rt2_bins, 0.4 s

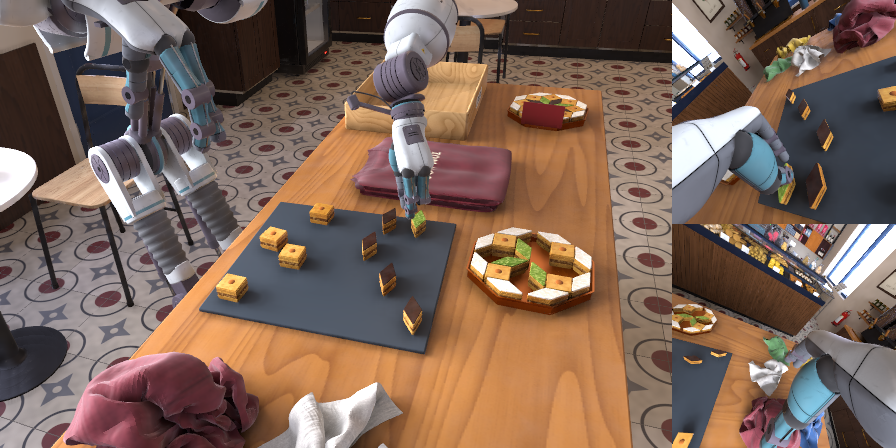R 573 -391 406, 0 0 -100, 100 0 0, 119, tips 21 -14 152, 30 130 154, 6 130 155. L 637 65 76, 1 0 -100, -77 63 0, 2, tips 21 -43 153, 24 -75 156, 8 -54 89. Base. Camera 1122 -764 652, -53 65 -54, 79 61 -5

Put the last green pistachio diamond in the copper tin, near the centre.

0 128 128 128 128 128 128 0 128 128 128 128 128 128 128 128 128 131 131 130 127 128 184 206 128 131 128 127 126 127 128 128 129 128 128 128
